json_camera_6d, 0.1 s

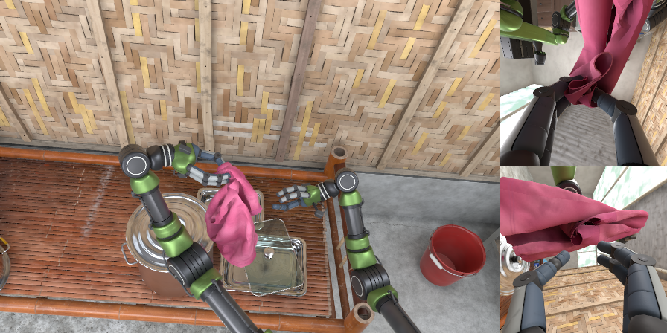R 94 112 1412, -90 13 -41, 28 -56 -78, 40, tips 0 -29 145, 12 28 146, -12 27 147. L -67 20 1164, 92 39 -5, 35 -74 58, 0, tips 0 8 145, 12 -8 148, -12 -8 149. Camera 1783, 7 -59 -80
{"right": {"position": [0.094, 0.112, 1.412], "rotation": [0.330, 0.819, -0.470, 0.277, -0.560, -0.781], "gripper": 0.040, "thumb": [0.000, -0.029, 0.145], "index": [0.012, 0.028, 0.146], "middle": [-0.012, 0.027, 0.147]}, "left": {"position": [-0.067, 0.020, 1.164], "rotation": [-0.185, 0.548, 0.816, 0.348, -0.740, 0.576], "gripper": 0.000, "thumb": [0.000, 0.008, 0.145], "index": [0.012, -0.008, 0.148], "middle": [-0.012, -0.008, 0.149]}}

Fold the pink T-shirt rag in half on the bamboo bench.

{"right": {"position": [0.094, 0.112, 1.412], "rotation": [0.330, 0.818, -0.471, 0.277, -0.561, -0.780], "gripper": 0.040, "thumb": [0.000, -0.030, 0.145], "index": [0.012, 0.028, 0.147], "middle": [-0.012, 0.028, 0.147]}, "left": {"position": [-0.067, 0.020, 1.164], "rotation": [-0.184, 0.548, 0.816, 0.348, -0.740, 0.576], "gripper": 0.000, "thumb": [0.000, -0.022, 0.126], "index": [0.012, 0.018, 0.134], "middle": [-0.012, 0.020, 0.133]}}
